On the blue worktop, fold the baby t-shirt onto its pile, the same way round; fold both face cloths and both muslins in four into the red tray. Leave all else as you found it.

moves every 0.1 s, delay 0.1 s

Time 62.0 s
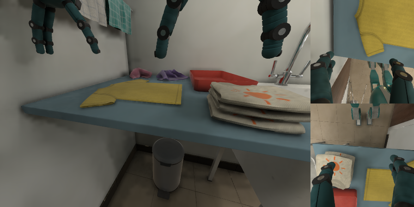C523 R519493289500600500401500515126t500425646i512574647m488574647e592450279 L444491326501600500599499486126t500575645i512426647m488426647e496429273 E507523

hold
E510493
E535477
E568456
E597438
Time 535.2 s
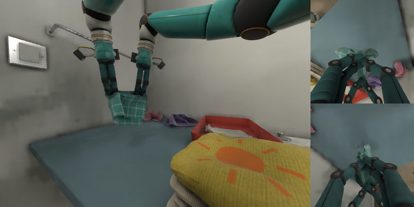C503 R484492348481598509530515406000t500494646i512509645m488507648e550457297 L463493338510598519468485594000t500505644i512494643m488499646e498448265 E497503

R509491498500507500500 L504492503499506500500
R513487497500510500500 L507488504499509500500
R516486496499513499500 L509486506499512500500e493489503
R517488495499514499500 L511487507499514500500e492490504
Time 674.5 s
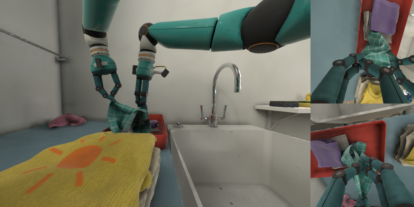C503 R488502342488599506486505401000t500498645i512507647m488497645e555463298 L458497347518598510598481505000t500500643i512497647m488504644e484443276 E497503

R499482498502500500500 L490486498498487500500
R499483498 L489486498499488499500e495491500
R498483498502501500500 L488486498499489499500e493491501
R498486498 L490488498499491500500e495493501
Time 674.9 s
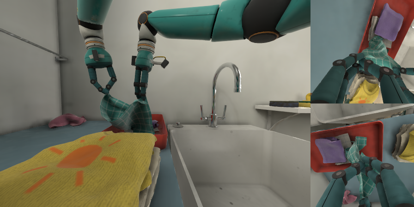C503 R487493341488599509486507401000t500498645i512507647m488497645e554457297 L453491346517598512595481526000t500500643i512497647m488504644e481440276 E497503

R498491498 L493492499499493500500e495496501
L496496500499496500500m500517489
R500499500
hold
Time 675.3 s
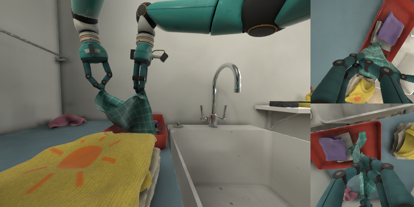C503 R486490341488599510485508401000t500498645i512507647m488497645e554456297 L450488346516598511592481535000t500500643i512497647m488504644e480439276 E497503

hold
R500501500
hold
hold
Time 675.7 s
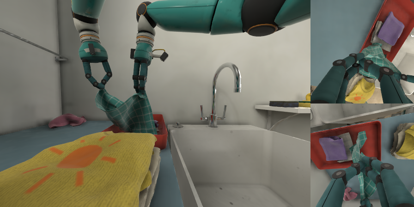C503 R486490341488599510485508401000t500498645i512507647m488497645e554456297 L450488346515598511592482535000t500500643i512497647m488504644e480439276 E497503

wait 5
R499496500501500500500 L498496500500498500500
R499491500 L495492499500495500500
R498486499501500500500 L492488499500492499500
R497483498501500500500 L489485498500489499500
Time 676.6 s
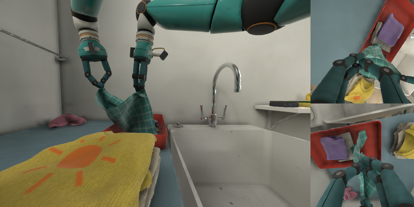C503 R486488341488599511485509401000t500498645i512507647m488497645e553455296 L449486346515598512591482538000t500500643i512497647m488504644e479438276 E497503

R497482498502500500500 L488484498500489499500
R497482498 L488484498500489499500
R497482498501501500500 L488485499500489499500
R496483497502501500500 L487484499500488500500
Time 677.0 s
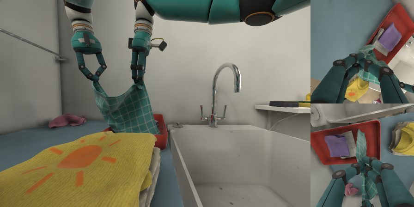C503 R485480340488598513485511402000t500498645i512507647m488497645e551449295 L444478345514598514582480554000t500500643i512497647m488504644e476435276 E497503

R496483497 L487485498500488500500
R496483497 L488485498500489499500e492490498
R496484497501501500500 L487485498500489499500
R495484496502501500500 L486486498499489499500
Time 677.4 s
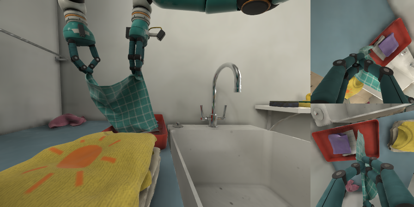C503 R483473339488598515485513402000t500498645i512507647m488497645e548446294 L439473345512598516573480566000t500500643i512497647m488504644e474432276 E497503

R496484497502501500500 L487487498499489499500
R496485497 L487487498500489499500
R495486496501500499500i500487494 L486486497500488499500
R494485495502500499500 L485486497500489498500
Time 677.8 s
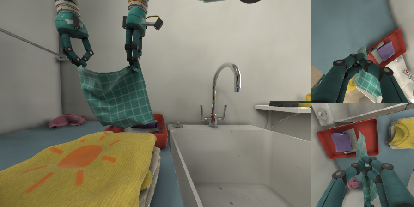C503 R481465337489598517483515403000t500498645i512507647m488497645e545441291 L432466344511598518559479578000t500500643i512498647m488504644e469429276 E497503

R494485495 L485487497500489497500
R494486495502501499500 L485488497499489497500
R494487494 L486488497499489498500
R494486494502500500500 L485488496499489498500
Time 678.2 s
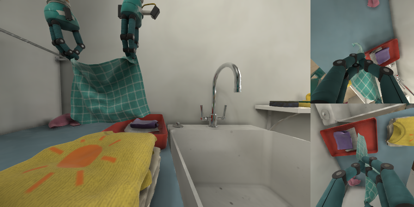C503 R479459335490598520483518403000t500498645i512507647m488497645e541437289 L426460343511598518544478587000t500500642i512498647m488504644e463426277 E497503

R493486494502500500500 L485488495500488498500e487490499
R493487493 L485488495500488498500
R493488492501501499500 L484488495500489497500
R493488493 L484490496499490497500
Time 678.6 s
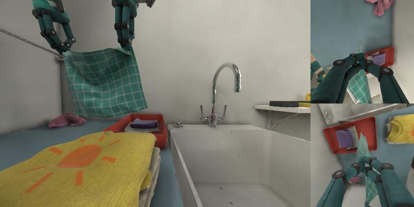C503 R476454332491597522483520404000t500498645i512507647m488497645e537433286 L419455341511597520527478594000t500500642i512498647m488504644e458423276 E497503

R493490495501500499500 L487491497499491498500
R495493496 L491494498500493499500
R498497498501500500500 L496497499
Re502497499
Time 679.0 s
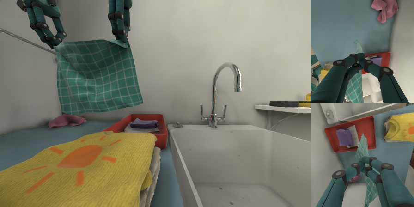C503 R473450330492597523483521404000t500498645i512507647m488497645e534431284 L415451340511597520516478596000t500500642i512498647m488504644e454422277 E497503

R501500500 L500500500
hold
hold
hold
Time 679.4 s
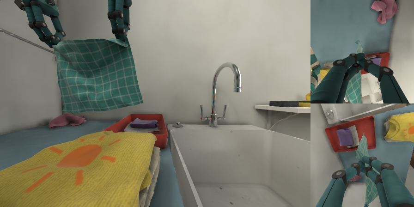C503 R473450330492597524483522404000t500498645i512507647m488497645e535431284 L414451340511597521515478596000t500500642i512498647m488504644e454422276 E497503

hold
hold
hold
hold
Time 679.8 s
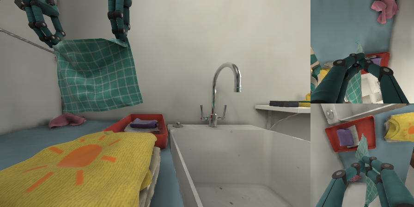C503 R473450330492597524483522404000t500498645i512507647m488497645e535431284 L414451340511597521515478596000t500500642i512498647m488504644e454422276 E497503

hold
hold
hold
hold
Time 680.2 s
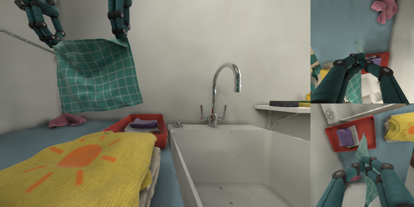C503 R473450330492597524483522404000t500498645i512507647m488497645e535431284 L414451340511597521515478596000t500500642i512498647m488504644e454422276 E497503

hold
hold
hold
hold
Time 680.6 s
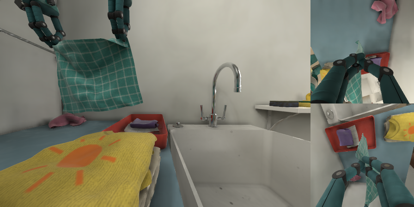C503 R473450330492597524483522404000t500498645i512507647m488497645e535431284 L414451340511597521515478596000t500500642i512498647m488504644e454422276 E497503

hold
hold
hold
hold
B499501500
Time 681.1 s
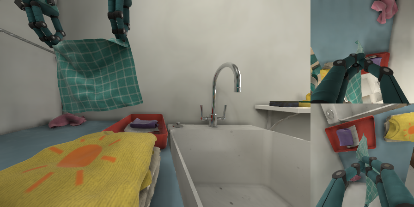C503 R473450330492597524483522404000t500498645i512507647m488497645e535431284 L414451340511597521515478596000t500500642i512498647m488504644e454422276 E497503

B496504497
B492510493
B487516488
B482521485
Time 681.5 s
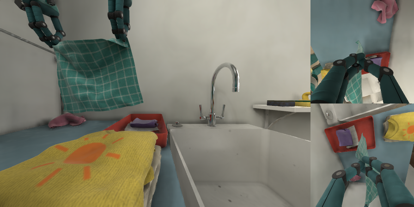C503 R473450330491597523483522404000t500498645i512507647m488497645e535431284 L414451340511597520515478596000t500500642i512498647m488504644e454422276 E497503

B478526481
B476530479
B473533476
B471535475
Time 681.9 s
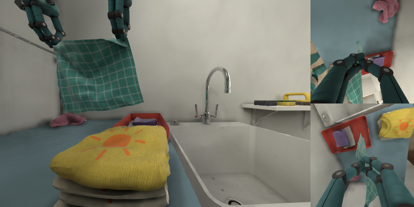C503 R473450330491597524483522404000t500498645i512507647m488497645e536431286 L414451340511597521515478596000t500500642i512498647m488504644e455422278 E497503

B471536474
B471537474
B471536474
B473534476
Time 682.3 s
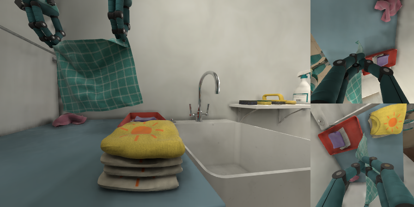C503 R473450330491597524483522404000t500498645i512507647m488497645e536431286 L414451340511597521515478596000t500500642i512498647m488504644e455422278 E497503

B475531478
B478526481
B481522483
B486517487
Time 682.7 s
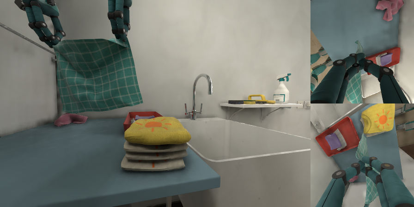C503 R473450330492597524483522404000t500498645i512507648m488497645e535431284 L414451340511597521515478596000t500500642i512498647m488504644e454422277 E497503

B490512491
B495506496
hold
hold
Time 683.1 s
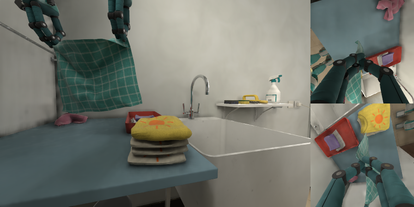C503 R473450330492597524483522404000t500498645i512507648m488497645e535431284 L414451340511597521515478596000t500500642i512498647m488504644e454422277 E497503

hold
hold
hold
hold
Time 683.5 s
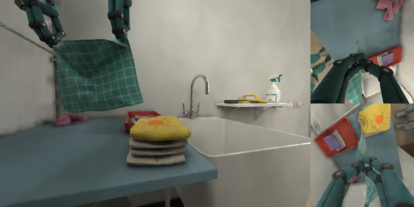C503 R473450330492597524483522404000t500498645i512507648m488497645e535431284 L414451340511597521515478596000t500500642i512498647m488504644e454422277 E497503

hold
hold
hold
hold
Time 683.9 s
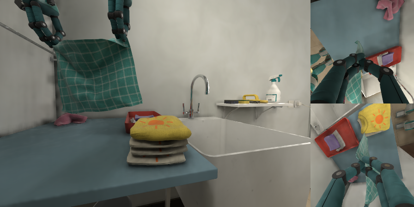C503 R473450330492597524483522404000t500498645i512507648m488497645e535431284 L414451340511597521515478596000t500500642i512498647m488504644e454422276 E497503

hold
hold
hold
hold
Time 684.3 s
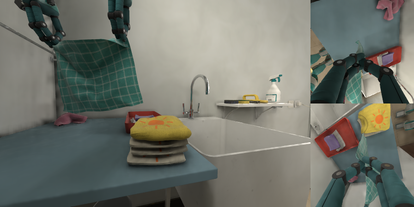C503 R473450330492597524483522404000t500498645i512507648m488497645e535431284 L414451340511597521515478596000t500500642i512498647m488504644e454422276 E497503

hold
hold
hold
hold
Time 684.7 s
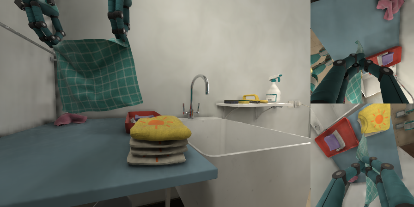C503 R473450330492597524483522404000t500498645i512507648m488497645e535431284 L414451340511597521515478596000t500500642i512498647m488504644e454422276 E497503

hold
hold
hold
hold
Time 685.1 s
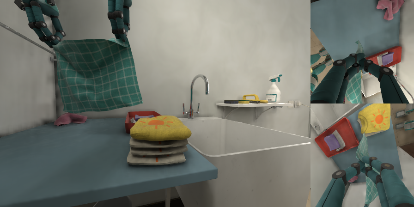C503 R473450330492597524483522404000t500498645i512507648m488497645e535431284 L414451340511597521515478596000t500500642i512498647m488504644e454422276 E497503

hold
hold
hold
hold
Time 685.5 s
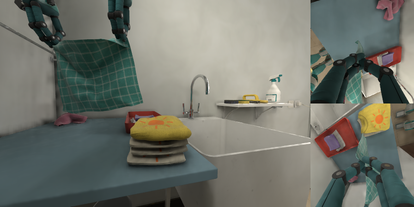C503 R473450330492597524483522404000t500498645i512507648m488497645e535431284 L414451340511597521515478596000t500500642i512498647m488504644e454422276 E497503

Le499495497
Le498490493
Le497487490
Le496488491
